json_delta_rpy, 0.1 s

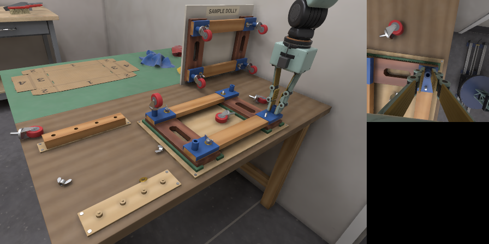R 739 -388 883, 0 1 -100, -100 0 0, 21. Base. Camera 358 417 1297, 64 -55 -54, -62 -78 7

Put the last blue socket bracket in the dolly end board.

{"arm": {"grip": 0.05}}
